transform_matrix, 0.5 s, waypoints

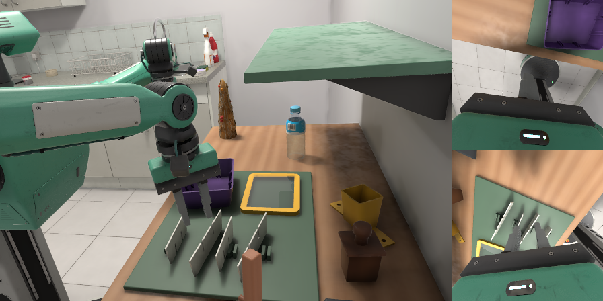R 571 -228 170, 8 1 -100, -89 -45 -8, 30. L 390 236 199, 0 -1 -100, -4 -100 1, 0. Base. Camera 722 -713 514, -16 90 -41, 99 13 -10
right matrix: 0.454 -0.887 0.082 0.571 -0.891 -0.455 0.012 -0.228 0.027 -0.078 -0.997 0.170; gripper: 0.030
left matrix: 0.999 -0.038 -0.001 0.390 -0.038 -0.999 -0.009 0.236 -0.001 0.010 -1.000 0.199; gripper: 0.000
base: 0.000 0.000 0.000

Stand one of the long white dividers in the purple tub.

right matrix: -0.154 -0.980 0.126 0.648 -0.988 0.153 -0.018 -0.169 -0.001 -0.128 -0.992 0.120
left matrix: 0.998 -0.056 0.003 0.414 -0.056 -0.998 -0.011 0.363 0.003 0.010 -1.000 0.142
